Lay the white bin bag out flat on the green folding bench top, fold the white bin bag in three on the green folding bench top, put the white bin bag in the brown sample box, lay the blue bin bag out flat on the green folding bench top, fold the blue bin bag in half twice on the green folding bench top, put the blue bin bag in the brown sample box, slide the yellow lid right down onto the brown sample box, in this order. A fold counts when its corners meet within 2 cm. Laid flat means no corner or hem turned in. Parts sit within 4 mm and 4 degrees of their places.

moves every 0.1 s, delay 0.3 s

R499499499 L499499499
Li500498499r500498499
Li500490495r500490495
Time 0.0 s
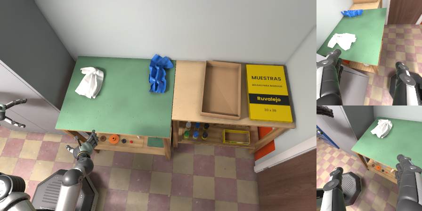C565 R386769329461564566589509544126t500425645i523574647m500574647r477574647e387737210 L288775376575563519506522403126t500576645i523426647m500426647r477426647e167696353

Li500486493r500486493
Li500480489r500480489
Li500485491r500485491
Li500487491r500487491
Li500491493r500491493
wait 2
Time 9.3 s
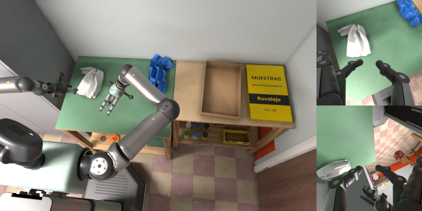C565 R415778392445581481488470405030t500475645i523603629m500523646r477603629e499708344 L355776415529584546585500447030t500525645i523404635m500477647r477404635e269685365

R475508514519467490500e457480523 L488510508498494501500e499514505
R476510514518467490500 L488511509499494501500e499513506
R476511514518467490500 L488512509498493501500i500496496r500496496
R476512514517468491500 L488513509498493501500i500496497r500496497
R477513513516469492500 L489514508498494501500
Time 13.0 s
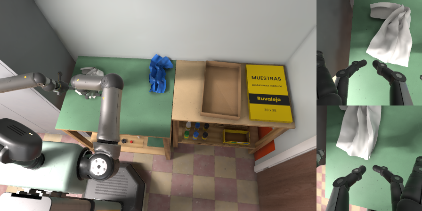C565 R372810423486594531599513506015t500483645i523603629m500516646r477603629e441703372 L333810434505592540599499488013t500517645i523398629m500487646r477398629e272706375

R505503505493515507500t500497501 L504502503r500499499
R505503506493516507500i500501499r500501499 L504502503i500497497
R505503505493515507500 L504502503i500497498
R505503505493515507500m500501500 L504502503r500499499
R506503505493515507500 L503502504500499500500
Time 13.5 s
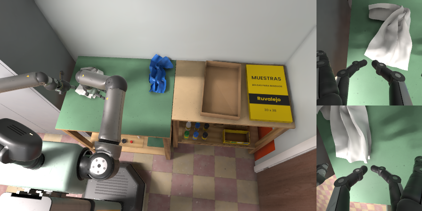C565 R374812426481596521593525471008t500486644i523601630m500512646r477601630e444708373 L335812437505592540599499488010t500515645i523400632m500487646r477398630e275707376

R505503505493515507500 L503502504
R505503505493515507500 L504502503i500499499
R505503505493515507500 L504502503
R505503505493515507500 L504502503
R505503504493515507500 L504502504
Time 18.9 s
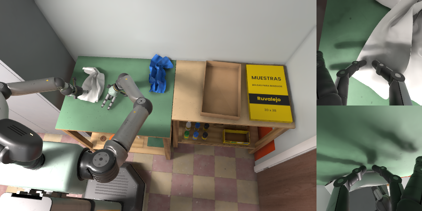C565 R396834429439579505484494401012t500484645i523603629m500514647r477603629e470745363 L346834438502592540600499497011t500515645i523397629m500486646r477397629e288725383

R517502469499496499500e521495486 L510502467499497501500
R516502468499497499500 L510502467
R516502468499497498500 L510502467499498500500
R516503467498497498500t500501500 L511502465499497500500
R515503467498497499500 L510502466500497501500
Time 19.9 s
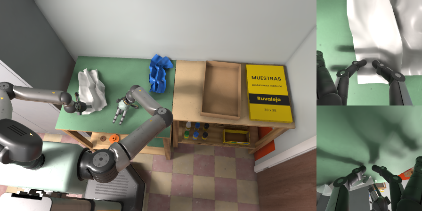C565 R414834400442581498496494400013t500484645i523603629m500514647r477603629e495742345 L355834407499592540600499506012t500516645i523397629m500486646r477397629e294728385

R501503464 L499503463
R501503464 L499503463
R501503467498500499500t500502500 L499503466499500500500e524499502
R501503472 L499503471e526492504
R500504480499500499500 L499503480e522493503
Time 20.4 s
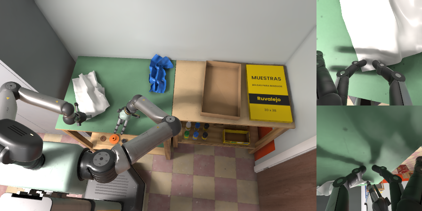C565 R417834384443582497497494400012t500484645i523603629m500514647r477603629e504741334 L357834391498592540600499507012t500516645i523397629m500486646r477397629e301730386

R500504487 L498503487t500501501e515496501
R499503491 L498503492
hold
hold
hold
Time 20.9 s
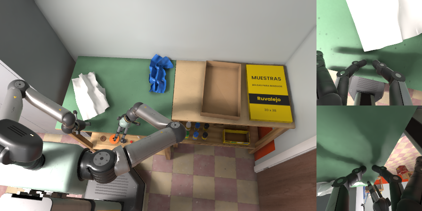C565 R418834371444582497497495400012t500484645i523603629m500514647r477603629e508741327 L357833377499592540600498507012t500516645i523397629m500486646r477397629e312727388

hold
Lm500499501
Rt500500501m500502500 L497502497t500504501m500497501
R499499496t500495501m500506500 L497498497t500508501m500492501e503495499
R499494496t500490501m500509500 L498493499499499501500t500513500m500487500e507485501
R499486498t500486500m500511500 L499484502500498501500t500514500m500487500e509477501
R499479498501500500500t500487499m500512500 L499477504500498501500t500509499e504473500
R499479494504500500500t500488499m500512500 L498477509500497500500t500504500m500496500
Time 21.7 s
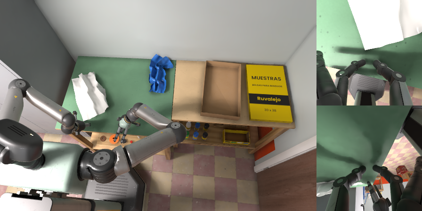C565 R418833370444583496497494400017t500482645i523603629m500517647r477603629e509741327 L357833376498592539600499507020t500520646i523397629m500482647r477397629e313726388

R500483490508500500500 L498482515500496500500
R500490485513500501500 L497489522500495500500
R501495482516500502500 L498494527500494500500
R502498480517500502500 L498497529500494500500
R501499480518501501500 L498498530500494500500
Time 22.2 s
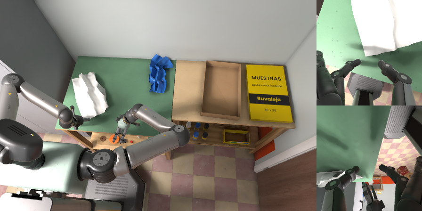C565 R418824367444582504497503400049t500466645i523603629m500533647r477603629e512737322 L357823382495592539599500513040t500530645i523397629m500472647r477397629e313714388

R501499480519501501500 L498498531500494500500
R501500480519500502500 L498498531500494500500
R501500479519501502500 L497498531501494500500
R501500480519501502500 L497499529501494500500
R501500480519500502500 L498499530500494499500
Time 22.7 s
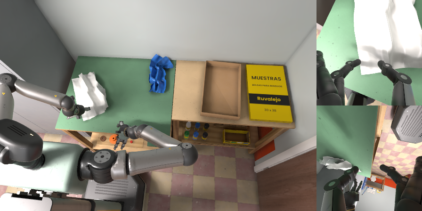C565 R419823357441575531496535407051t500465645i523603629m500534647r477603629e518735300 L356822399490592537597500525040t500530645i523397629m500472647r477397629e306712387

R501501480519500501500 L498500529500494499500
R501502483518501501500 L497503524500495500500
R501504485518500501500 L498507519501497500500
R502507488519499500500 L498513514501498500500
R501509490518499500500 L498517508
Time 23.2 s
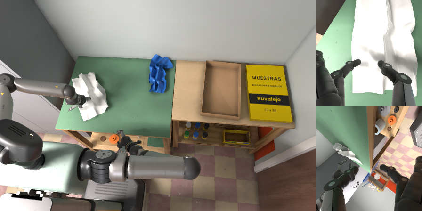C565 R420823347440558555493565424052t500464645i523603629m500534647r477603629e520734286 L354822415486592536593500536040t500530645i523397629m500472647r477397629e305712387

R500510491517498500500e494525510 L497518505
R500510492517498499500 L497518503
R500508494515499499500 L498514502
R499508494513500499500 L499510501
R499506496511500499500 L500504498500501500500
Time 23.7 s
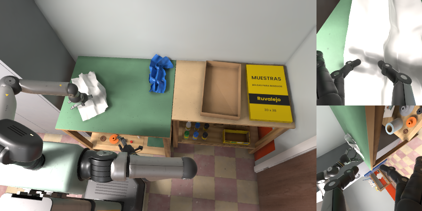C565 R422827341438537569495586449052t500464645i523603629m500534647r477603629e517744287 L353830422485592536592500538040t500530645i523397629m500472647r477397629e306718387

R499505497509500499500 L501501494500502500500
R499504498507500499500 L504500489500504499500
R498503499506500499500 L506500486500506499500t500500499
R499503499505500499500 L507500484500507500500
R499502499505500500500 L508500483500507500500
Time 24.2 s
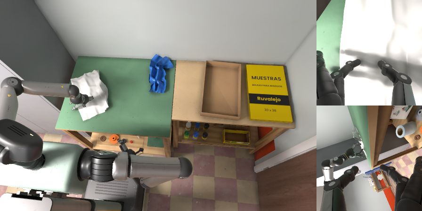C565 R422831339437522575497595469052t500464645i523603629m500534647r477603629e513755289 L354834421486592537593500536040t500530645i523397629m500472647r477397629e307721388

R499503498504500500500 L508500482500507500500
R499503498504500499500 L508500482500508500500
R499502499505500499500 L508500483500508500500
R499502499505501499500 L508500483500507500500
R499502498504500499500 L508500482500507500500
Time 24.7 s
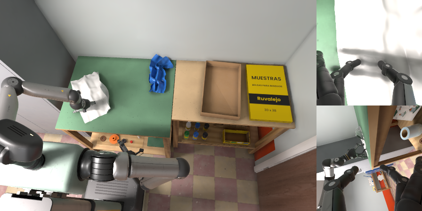C565 R421832339437516576497598478052t500464645i523603629m500534647r477603629e511761290 L359834412491592538597500523040t500530645i523397629m500472647r477397629e308721388

R499502498504500499500 L508500483500507499500m500500499
R499503499504500500500 L508500483500508499500
R499503499504500500500 L507500483500508500500
R499502498505500499500 L507500483500507500500
R499502499505500499500 L508499483500507500500t500499500m500501500
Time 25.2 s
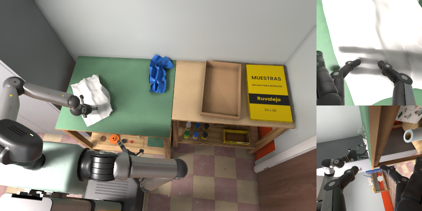C565 R421834339438510578499599487052t500464645i523603629m500534647r477603629e508765290 L364834403497592539600500509040t500530645i523397629m500472646r477397629e310721388

R499503499504500500500 L508499483500507500500t500496499i500502502m500506499r500502502
R499503499504500499500e496507494 L508500483500507500500t500493499i500506505m500511498r500505504
R499502499504500499500e496506492 L507500484500507500500t500501501i500499500m500498501r500499500
R499501498504500500500e496505494 L506499486500506500500r500498499
R499501499e497504495 L504499490500504500500t500504501
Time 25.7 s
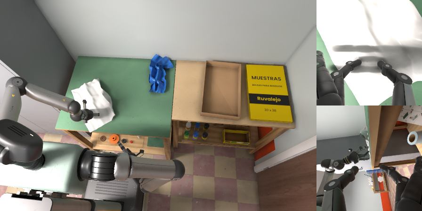C565 R422835338438503578499600495052t500464645i523603629m500534647r477603629e505769290 L369834394502592539600500495035t500528644i523398630m500475645r477398630e313721388

Re499502495 L502500494500502500500
R500500500501500499500 Lt500502500m500499500
Lt500502500
hold
hold
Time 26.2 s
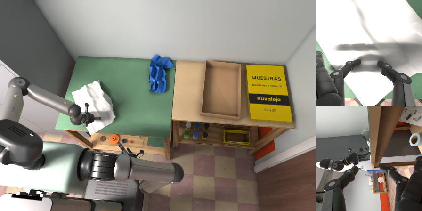C565 R421836338438500578500600500052t500464645i523603629m500534647r477603629e504772286 L372834389505592539599500486039t500529645i523397629m500472647r477398630e316722388

hold
hold
R498499499
hold
R498500499
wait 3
L499500499500501500500
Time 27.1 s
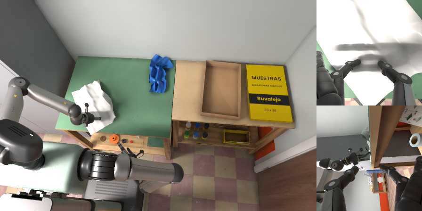C565 R421836338438500578500600500052t500464645i523603629m500534647r477603629e504772286 L372834389505592539599500486040t500530645i523397629m500472646r477398630e316722388

hold
L500501499501501500500t500501501
L500501498501502500500
L499501498501504500500
L499502497501506501500
L499502496500509501500
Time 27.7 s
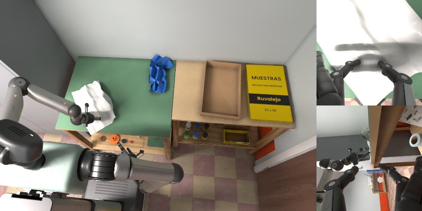C565 R421836338438500578500600500052t500464645i523603629m500534647r477603629e504772286 L372834389506592539599500485040t500530645i523397629m500472646r477398630e316722388

L498502494500511501500
L498502494500512501500t500503500
L498502494500513501500
L498502494500514501500e481505500
L498502494500514501500e476511498
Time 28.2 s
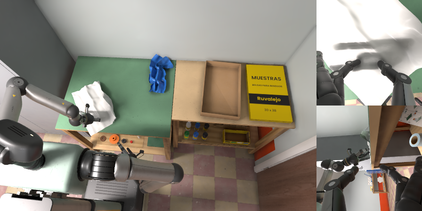C565 R421836338438500578500600500052t500464645i523603629m500534647r477603629e504772286 L373834388511591540596501472039t500529645i523397629m500472646r477398630e313721388

L498502494500514500500
L498502493500513500500t500502501
L498502493500512501500e484506498
L498502492500512501500e481512495
L498502492500511501500e485508497
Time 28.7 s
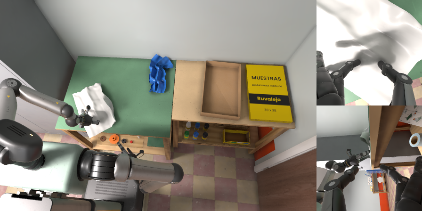C565 R421836338438500578500600500052t500464645i523603629m500534647r477603629e504772286 L373834385520591536586501450040t500530645i523397629m500472646r477398630e303723387

L498502492500511501500
L498502491500511501500
L498502491500511501500
L499502492500510501500
L499502493500509500500
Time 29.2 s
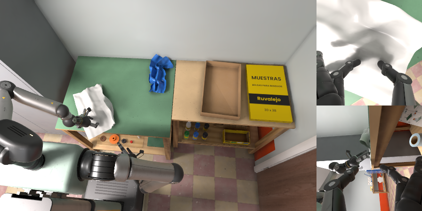C565 R421836338438500578500600500052t500464645i523603629m500534647r477603629e504772286 L373834382527591531575501434040t500529645i523397629m500472646r477398630e295725385

L498503494500507500500t500503501
L498503495500504501500
L498502496500502501500
Lt500504501
hold
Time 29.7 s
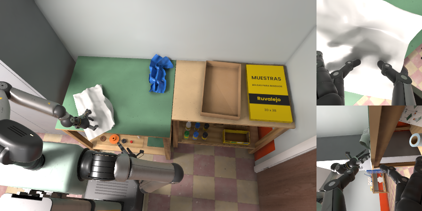C565 R421836338438500578500600500052t500464645i523603629m500534647r477603629e504772286 L374833379532591526562500421039t500529645i523397629m500472646r477398630e291725384

hold
hold
L498492498t500507501m500498500
L498481498t500511501m500495500
L499474500t500510500m500491500
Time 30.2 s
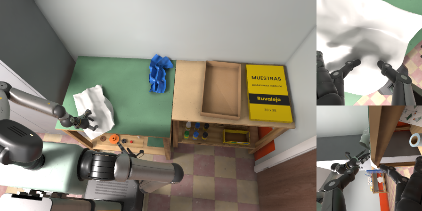C565 R421836338438500578500600500052t500464645i523603629m500534647r477603629e504772286 L373833378533591525561500420039t500529645i523397629m500472646r477398630e291724384

L499475499m500491500
L499485499
L499495500
R499499500
hold
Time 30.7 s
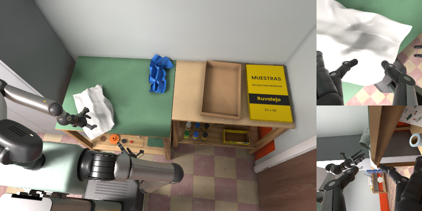C565 R421836338438500578500600500052t500464645i523603629m500534647r477603629e504772286 L373823378532591525560501420059t500540645i523397629m500463646r477398630e290717384

hold
hold
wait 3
B496498500
B485493500
B473488500
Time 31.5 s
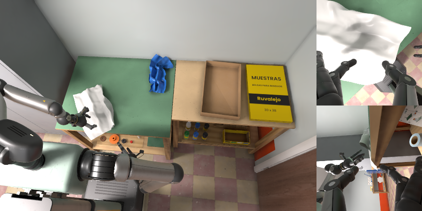C565 R421836338438500578500600500052t500464645i523603629m500534647r477603629e504772286 L373823378532591525560501420061t500541645i523397629m500462646r477398630e290716384

L500497495 B469485499
B475488499
B487494500
hold
hold
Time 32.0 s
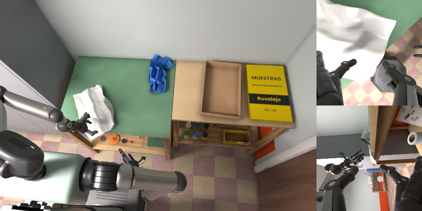C565 R425836326438500578500600501052t500464645i523603629m500534647r477603629e507772276 L377822365532591525560501420061t500541645i523397629m500462646r477398630e294716374

hold
hold
hold
hold
hold
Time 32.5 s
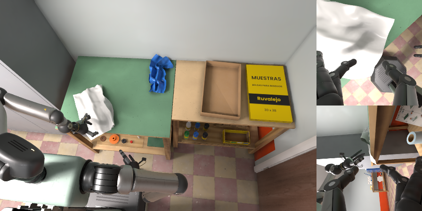C565 R425836326438500578500600500052t500464645i523603629m500534647r477603629e508772273 L377824366532591525560500420062t500541645i523397629m500462646r477398630e294717371

hold
hold
L498499498499498499500
L497499497498496497500
L496499496496494495500
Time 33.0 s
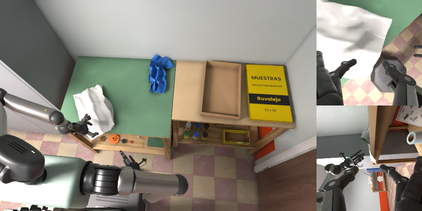C565 R426836325438500578500600500052t500464645i523603629m500534647r477603629e508772272 L377823365532591525560501420062t500541645i523397629m500462646r477398630e295716371

L494500495494491493500
L493500495493488491500
L492500495492487490500
L492500494491487490500
L492499493492487490500
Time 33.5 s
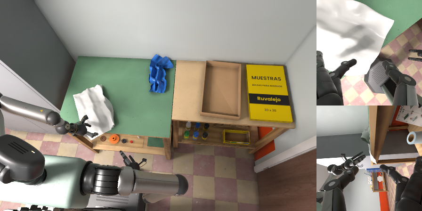C565 R426836325438500578500600500052t500464645i523603629m500534647r477603629e508772272 L376823363537590523569490428062t500541645i523397629m500462646r477398630e288719368

L492500493492487490500
L492500494492487490500
L492500493491486490500e470518476
L493500493491486490500e470520474
L492500493492487489500e474514474
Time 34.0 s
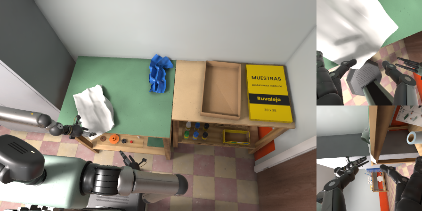C565 R425836325438500578500600500052t500464645i523603629m500534647r477603629e508772272 L372823360548585519580466451062t500541645i523397629m500461646r477398630e272725360

L492500494492487489500
L492500494492487490500
L493501492492487490500
L493500493492487490500
L493500493492487490500
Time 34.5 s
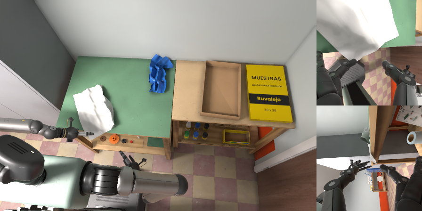C565 R425836325438500578500600500052t500464645i523603629m500534647r477603629e508772272 L369823357558579520581446477062t500541645i523397629m500461646r477398630e258733346

L493500493491486490500
L493500493492487490500
L493500493492487490500
L493501493492487490500e490508479
L493501493492487490500
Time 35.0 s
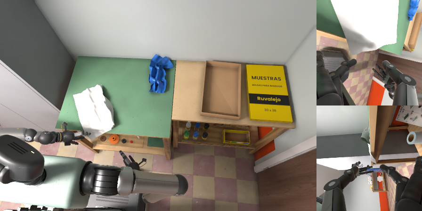C565 R425836325438500578500600500052t500464645i523603629m500534647r477603629e508772272 L365823353566571524571430507062t500541645i523397629m500461646r477398630e249737334

L493500492492486490500
L493500493492486490500
L493500493491487490500
L494500492492487490500
L494500492492486490500
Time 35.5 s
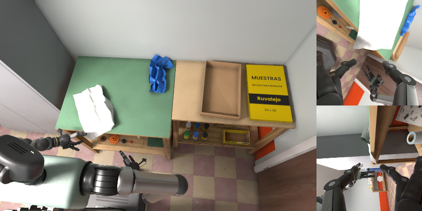C565 R425836325438500578500600500052t500464645i523603629m500534647r477603629e508772273 L361823350572561533550422537062t500541645i523397629m500461646r477398630e244740324

L494501492492486490500
L494501493493487490500
L495503493496489491500e500512491
L496505494501491493500
L496509495508494495500
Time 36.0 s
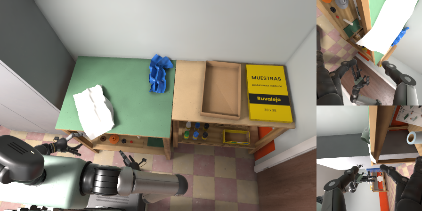C565 R425836325438500578500600500052t500464645i523603629m500534647r477603629e508772273 L358824346573553542522422559062t500541645i523397629m500461646r477398630e242743318

L497512496513496496500
L498514496517497497500
L498515496518497498500
L499515496518497499500
L499515497519497499500
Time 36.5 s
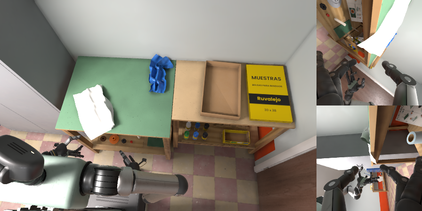C565 R425836325438500578500600500052t500464645i523603629m500534647r477603629e508772273 L356828344573539557506414552062t500541645i523397629m500461646r477398630e245753316

L499518498519497499500
L500521500517497498500e522535483
L502524502515497498500e523534478
L502524503513497499500e524531477
L502519503509497499500e519523482
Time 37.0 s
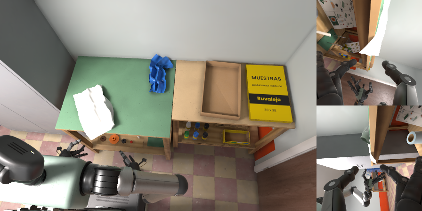C565 R425836325438500578500600500052t500464645i523603629m500534647r477603629e508772273 L355837344570515569502402519062t500541645i523397629m500461646r477398630e256773313

L501513501505498500500e513515488
L501506501e506507494
L500501500
L499500499500500500500
hold
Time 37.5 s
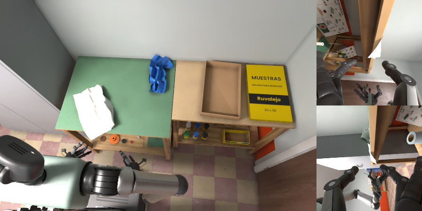C565 R425836325438500578500600500052t500464645i523603629m500534647r477603629e508772273 L356847345568500574500400500062t500541645i523397629m500461646r477398630e267787303

hold
L502499502t500498499m500502500
L504499504500499500500t500495499m500505500e501501497
L508498508t500495500e502502495
L512498511500498500500t500495500m500505500e504504499
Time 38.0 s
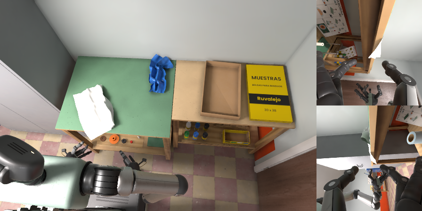C565 R425836325438500578500600500052t500464645i523603629m500534647r477603629e508772273 L356847345568500574500400500062t500541645i523397629m500461646r477398630e267787302

L514497513500498500500t500495500m500505500
L515497514500498500500t500495500m500505500
L514498514500498500500t500499500m500501500
L513498512t500496499i500502502m500506499r500500499
L509498509500499500500t500499500i500500501m500501500r500499499
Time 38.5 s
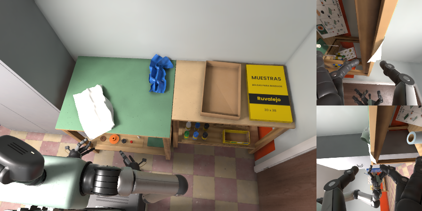C565 R425836325438500578500600500052t500464645i523603629m500534647r477603629e508772273 L362846351566500576500400500049t500535645i523397629m500468647r477398630e269789302

L505498505t500498500m500503500
L502499502t500494499i500503503m500508498r500499499
Lt500500501i500501500m500501500r500498498
Lt500500501i500499499m500498501r500497497
Lt500500501m500499501r500497497
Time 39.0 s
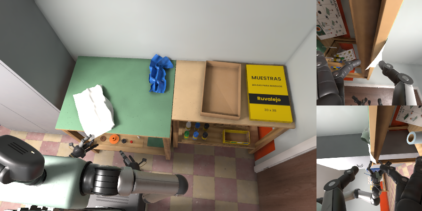C565 R426836325438500578500600500052t500464645i523603629m500534647r477603629e508772273 L367846356564500577500400500042t500532645i523398630m500472646r477400631e273791304

Lt500495500m500504501
Lt500494500m500505500
Lt500494500m500505500
Lt500494500m500505500
Lt500494500m500505500
